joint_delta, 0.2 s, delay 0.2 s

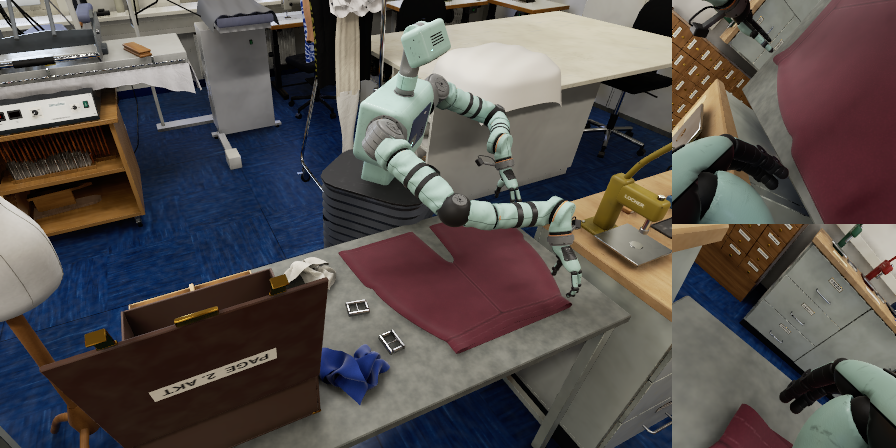R joints 70 42 -57 67 69 -104 122, 653 -276 66, -2 1 -100, 63 -77 -2, 69, tips 13 -1 104, 18 81 106, 3 81 105. L joints 56 49 -59 124 63 -82 69, 431 62 69, 0 0 -100, -78 62 0, 69, tips 13 2 104, 18 -80 105, 4 -80 105. Torso joints 232. Base. Camera 506 -1324 935, -38 70 -61, 88 47 -2

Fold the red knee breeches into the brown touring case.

R495433481388438572488501t500499500i500500500m500500500 L461463475444431570430501t500501500i500500500m500500500
